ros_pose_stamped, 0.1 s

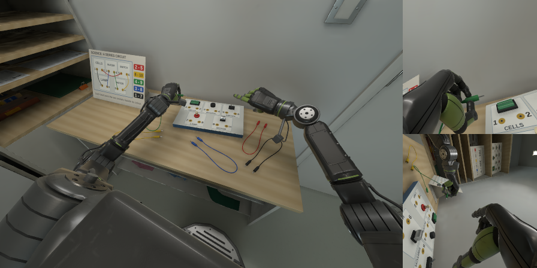R 617 82 193, 60 58 -55, -26 79 56, 72, tips 15 -12 123, 16 105 124, 6 44 74, -10 40 66, -21 39 60. L 614 425 137, 68 6 -73, -67 -35 -65, 1, tips 18 -35 106, 19 -56 108, 7 -45 63, -10 -43 56, -22 -41 51. Base. Head 26 48. Camera 93 37 537, 60 30 -74, 44 -90 0
right_pose: {position: {x: 0.6172, y: 0.0822, z: 0.1931}, orientation: {x: -0.017, y: 0.879, z: 0.324, w: 0.349}}
right_gripper: {position: 0.0719}
right_thumb: {thumb_x: 0.0151, thumb_y: -0.0123, thumb_z: 0.1230}
right_index: {index_x: 0.0156, index_y: 0.1055, index_z: 0.1238}
right_middle: {middle_x: 0.0059, middle_y: 0.0437, middle_z: 0.0743}
right_ring: {ring_x: -0.0101, ring_y: 0.0404, ring_z: 0.0659}
right_little: {little_x: -0.0214, little_y: 0.0390, little_z: 0.0597}
left_pose: {position: {x: 0.6139, y: 0.4249, z: 0.1367}, orientation: {x: -0.769, y: 0.523, z: -0.285, w: 0.231}}
left_gripper: {position: 0.0010}
left_thumb: {thumb_x: 0.0177, thumb_y: -0.0347, thumb_z: 0.1057}
left_index: {index_x: 0.0186, index_y: -0.0561, index_z: 0.1077}
left_middle: {middle_x: 0.0065, middle_y: -0.0453, middle_z: 0.0634}
left_ring: {ring_x: -0.0098, ring_y: -0.0425, ring_z: 0.0565}
left_little: {little_x: -0.0221, little_y: -0.0414, little_z: 0.0511}
base: {forward: 0.0000, left: 0.0000, turn_left: 0.000}
head: {pan: 0.461, tilt: 0.837}

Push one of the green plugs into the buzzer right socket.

right_pose: {position: {x: 0.6170, y: 0.0823, z: 0.1933}, orientation: {x: -0.017, y: 0.879, z: 0.324, w: 0.349}}
right_gripper: {position: 0.0717}
right_thumb: {thumb_x: 0.0149, thumb_y: -0.0120, thumb_z: 0.1231}
right_index: {index_x: 0.0157, index_y: 0.1056, index_z: 0.1242}
right_middle: {middle_x: 0.0059, middle_y: 0.0437, middle_z: 0.0742}
right_ring: {ring_x: -0.0102, ring_y: 0.0398, ring_z: 0.0660}
right_little: {little_x: -0.0208, little_y: 0.0386, little_z: 0.0594}
left_pose: {position: {x: 0.6329, y: 0.3918, z: 0.1418}, orientation: {x: -0.678, y: 0.620, z: -0.246, w: 0.308}}
left_gripper: {position: 0.0000}
left_thumb: {thumb_x: 0.0187, thumb_y: -0.0427, thumb_z: 0.1017}
left_index: {index_x: 0.0206, index_y: -0.0481, index_z: 0.1037}
left_middle: {middle_x: 0.0065, middle_y: -0.0453, middle_z: 0.0633}
left_ring: {ring_x: -0.0099, ring_y: -0.0426, ring_z: 0.0563}
left_little: {little_x: -0.0218, little_y: -0.0422, little_z: 0.0509}
